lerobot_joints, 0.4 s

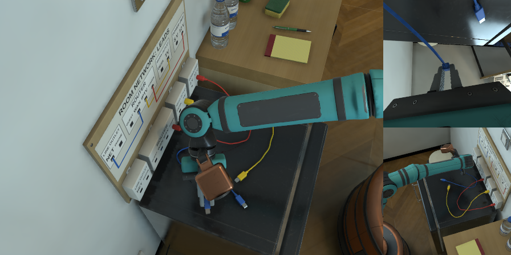R joints -8 27 85 45 82 -114, 841 271 117, -24 67 -71, -94 -33 0, 15. Camera 756 530 976, 19 -47 -86, -96 -27 -6
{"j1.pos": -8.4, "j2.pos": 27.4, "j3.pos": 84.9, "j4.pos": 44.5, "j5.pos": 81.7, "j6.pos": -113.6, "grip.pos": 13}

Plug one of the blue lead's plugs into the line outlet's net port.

{"j1.pos": -8.6, "j2.pos": 23.6, "j3.pos": 89.8, "j4.pos": 47.2, "j5.pos": 65.9, "j6.pos": -99.5, "grip.pos": 0}
